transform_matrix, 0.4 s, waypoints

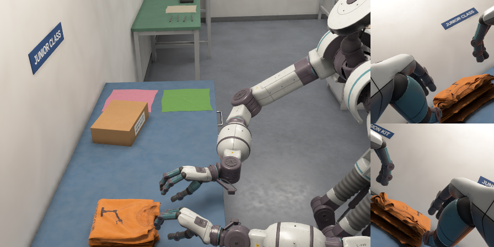R 802 242 891, 77 22 -59, 57 16 80, 38, tips 21 29 153, 30 87 155, 6 87 155. L 804 427 892, 77 -22 -60, -57 17 -80, 38, tips 21 -29 153, 30 -87 154, 6 -87 155. Base. Camera 687 1425 1892, 3 -86 -51, -100 -2 -4
right matrix: -0.269 0.572 0.775 0.802 0.963 0.160 0.217 0.242 0.000 0.805 -0.594 0.891; gripper: 0.038; thumb: 0.021 0.029 0.153; index: 0.030 0.087 0.155; middle: 0.006 0.087 0.155
left matrix: -0.282 -0.572 0.770 0.804 -0.959 0.172 -0.224 0.427 -0.004 -0.802 -0.597 0.892; gripper: 0.038; thumb: 0.021 -0.029 0.153; index: 0.030 -0.087 0.154; middle: 0.006 -0.087 0.155
base: 0.000 0.000 0.000

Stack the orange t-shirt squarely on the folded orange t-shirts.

right matrix: -0.269 0.591 0.760 0.792 0.963 0.163 0.214 0.236 0.002 0.790 -0.613 0.896
left matrix: -0.281 -0.592 0.755 0.794 -0.960 0.171 -0.223 0.430 0.003 -0.787 -0.616 0.896; index: 0.030 -0.087 0.155; middle: 0.006 -0.088 0.155
